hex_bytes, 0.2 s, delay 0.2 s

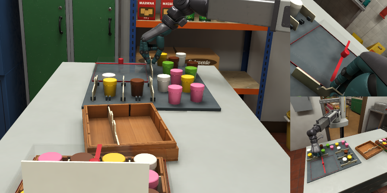R 32 305 1276, 0 100 1, -100 0 -4, 3, tips 15 39 122, 24 57 122, 6 58 123, -9 32 78, -18 32 70. Base. Camera 1240, 1 33 94, 100 -3 0

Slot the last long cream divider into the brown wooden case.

800800800800800800FFF80883F7E37F27D17F08007EB7F48007F97EB800800800800800800
